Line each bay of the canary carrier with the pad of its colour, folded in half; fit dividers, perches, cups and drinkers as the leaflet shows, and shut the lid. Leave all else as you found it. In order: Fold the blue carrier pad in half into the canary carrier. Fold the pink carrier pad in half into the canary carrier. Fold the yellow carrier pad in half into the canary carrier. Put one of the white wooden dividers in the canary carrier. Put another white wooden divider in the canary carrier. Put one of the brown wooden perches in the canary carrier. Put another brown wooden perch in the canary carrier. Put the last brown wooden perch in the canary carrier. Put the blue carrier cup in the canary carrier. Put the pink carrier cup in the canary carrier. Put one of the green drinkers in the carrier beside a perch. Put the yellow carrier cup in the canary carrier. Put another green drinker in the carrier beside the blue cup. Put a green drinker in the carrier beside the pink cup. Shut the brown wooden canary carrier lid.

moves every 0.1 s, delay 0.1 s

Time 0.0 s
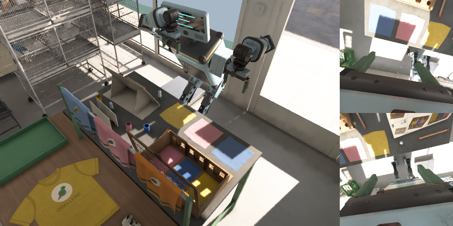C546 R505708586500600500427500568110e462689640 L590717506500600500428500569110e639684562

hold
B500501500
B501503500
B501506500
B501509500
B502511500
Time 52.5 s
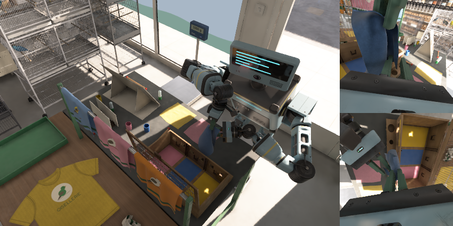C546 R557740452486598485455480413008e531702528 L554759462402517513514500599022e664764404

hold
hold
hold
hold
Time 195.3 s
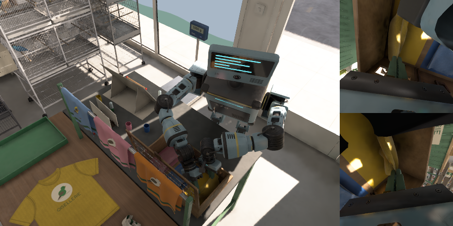C546 R539795390529572437554433449002e494740495 L559796414519596481431527567002e624727427

R495508505 L495508506e493501503
R495508505 L495507505
R494508505 L495507505
R495508504 L495508505
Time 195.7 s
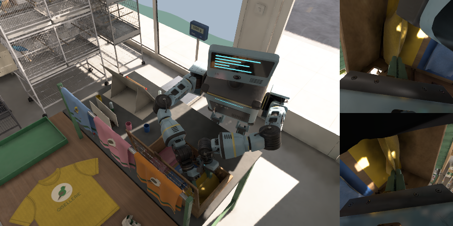C546 R537799393530572437554433449002e492742497 L557799416519596481431527567002e621728428

R495509504 L495509504
R495509504 L495509504
R495508504 L496509505
R495507505 L495508505
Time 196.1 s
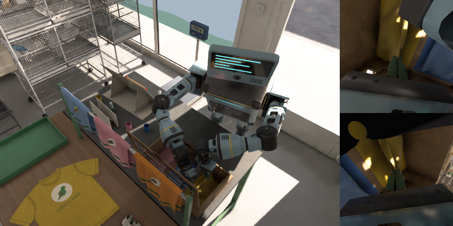C546 R535803395529572437554433449002e490744498 L555803418519596482431527567002e619730429

R495507505e497498503 L495506505
R494506505e497497503 L494505506
R494504505e496501503 L495504505
R496504504e496503504 L496504504
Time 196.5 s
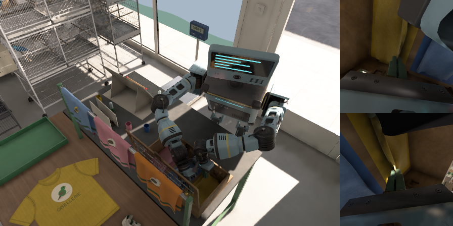C546 R533806397530572437554433449002e488743500 L552806420519596481431527567002e616732430

R497502503 L497502503
L499501502
hold
L500500500
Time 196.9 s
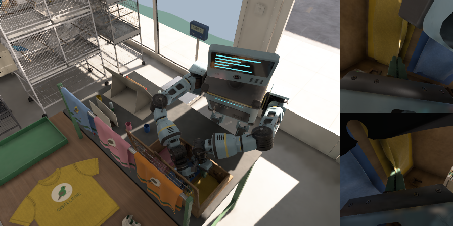C546 R531807398530572437554433449002e487744501 L551807422519596481431527567002e615733431

hold
R500500499500500500510 L500500500499500500510
R500499500500500500509 L500500500499500500509
R500499500500500500517 L500499500500500500516
R499498500
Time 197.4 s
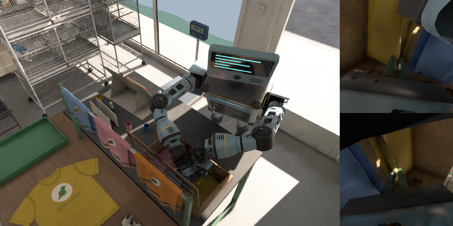C546 R531807398530572437554433449011e487744501 L551807421519596481431527567011e615733431

R499497500 L500499500
R499496501 L500498501
R499496502 L499496501
R497494504 L498493501
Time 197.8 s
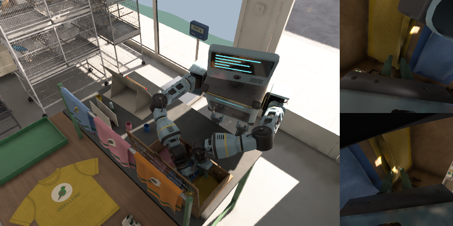C546 R531806398530572437554433449022e487744501 L551806422519596481431527567022e615733431

R495490506500500500503 L498488502500500500503
R494485509 L498482503501500501500
R494482511501500501503 L499479502502500501505
R493480511502500502500 L501477500503500502500
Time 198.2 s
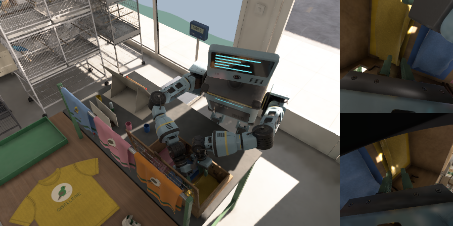C546 R529801401529572437554433449025e484741504 L550801422519596482430526567025e615730431

R494479511503500502503 L503477499503500504504e512487496
R495478510504499503500 L505477497504500505500e514486495
R495478510504499503500 L506478497505500505503
R495479509505499503500 L506478497505500505500
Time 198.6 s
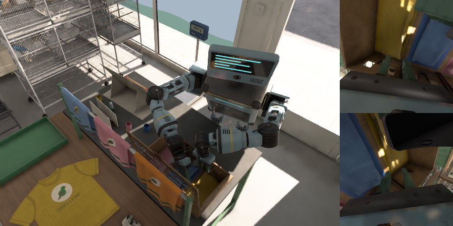C546 R526792406527576440557438446031e481735508 L551791422514598486429520568032e620725429

R496479509505499503500e501481504 L507478498504500504504
R497478509505499504500 L508479498504500504500
R497478509505499504503 L509479498505500504504
R497479508506499503500 L510480499505500504500
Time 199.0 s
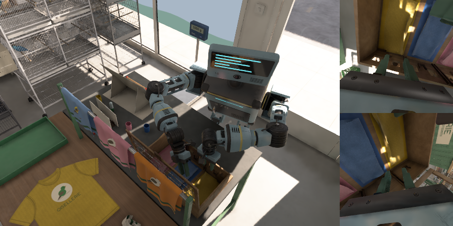C546 R524782410524581446560444443031e481727510 L554781421507600493428510569039e628721427

R497478507506500503500 L509480499504500504500
R498483506504500503500 L507484499503500504500
R499488505503499502500 L505488499503500503500
L503494500
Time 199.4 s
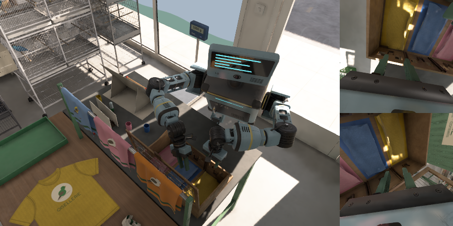C546 R523773413520586453563452439034e483722511 L558773421500600499428501569043e635719425

R499498500
hold
R500500500
hold
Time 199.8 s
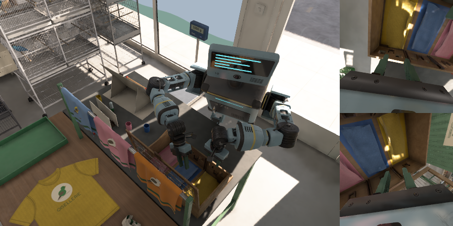C546 R522772414520587454564453439034e483721511 L559771421499600500428499569043e636719425

R500496500e499504500 L500496500e499502499
R500489500500500501500e497510499 L500490500e499505498
R499483500e497510499 L500484500499500500500e498504497
R500478500499501500500e498505499 L500478500e498499499
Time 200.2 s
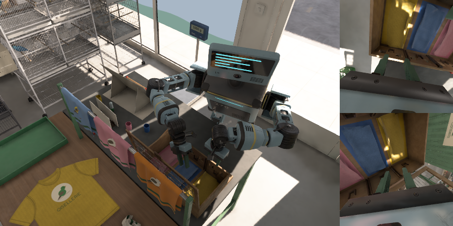C546 R523768414519587454565454439034e482723510 L559768421499600500428499569043e636720424

R500475500e500501499 L500475500e497496500
R500477501e502497498 L500477500e497493501
R500476500e504491499 L500476500e498488503
R500476500500500501500e504489500 L500476500e497487504
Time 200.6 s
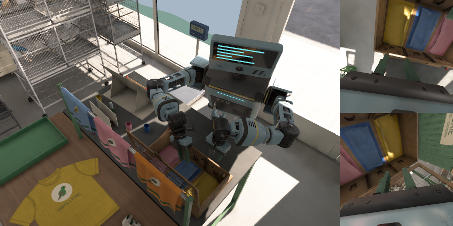C546 R523757414519586453564453439034e482724510 L559757420499600499428500569043e635718424

R500476500e505487500 L500477500499500500500e498486504
R500478500e505487500 L500478500e499486505
R500480500499500500500e505487501 L500480501e499486505
R500479500e506486501 L500480501e499485506
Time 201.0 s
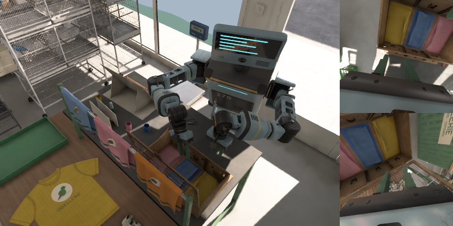C546 R523746414518586453564453439034e484718510 L559746420499600498428500569043e634712426

R500478500e507485501 L500478500e499484507
R500480500e508486501 L501480500e499485508
R500482500e509486502 L500482500e499486509
R500481500e511486502 L500481500e498485510
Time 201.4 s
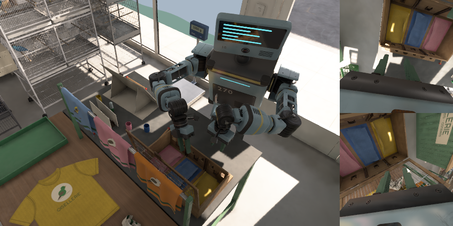C546 R523737414518586452564453440034e487712510 L559737421499600498428500569043e633705429

R500484500e513488502 L500484500e497487512
R500488500501500500500e515489502 L500488500e497489514
Re516493502 L500494500501500500500e496493515
R499504499501500499500 L500503499502500499500e495504510
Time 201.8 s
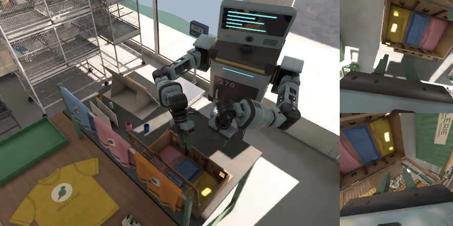C546 R523730414518586453564453440034e493706511 L559730421499600499428500569043e632699435

R499507499501500499500e505507498 L499505499e496508503
Re501508497
hold
L501495501
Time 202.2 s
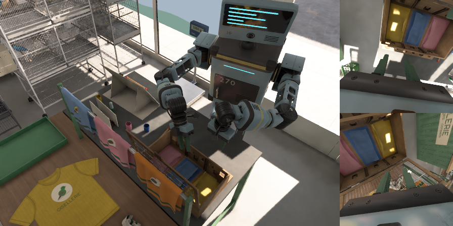C546 R522733413520587454564453439034e496708511 L559732420500600501428500569043e630701437

hold
Re498494501
Re496485503
Re495480504
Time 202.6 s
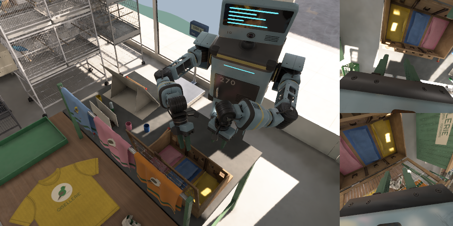C546 R523733414519587454564453439034e496706512 L559732420500600500428500569043e630700437

Re496479504
Re497480503
Re498479503
R501499500e500480502
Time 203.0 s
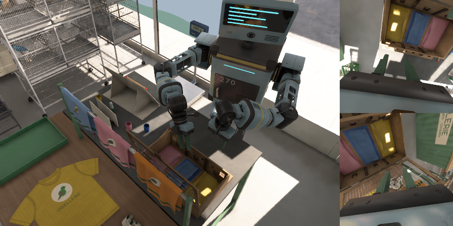C546 R522732414519587454564453439034e494698513 L559732420500600500428500569043e630700437

Re501479502
Re502479502
R500500500e502481501
Re502486501
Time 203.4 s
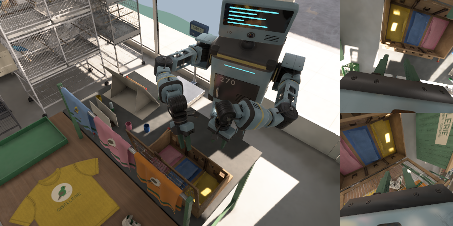C546 R523732414519587454564453439034e494689514 L559732421500600500428500569043e630700437

hold
hold
hold
hold
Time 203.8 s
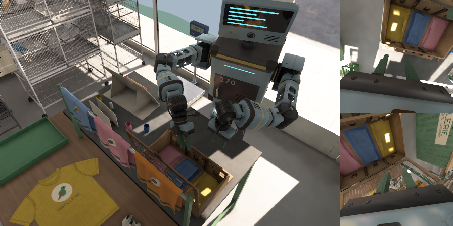C546 R523732414519587454564453439034e495686514 L559731420500600500428500569043e630700437

hold
Le502494499
Le504487499
Le505483499
Le505481500
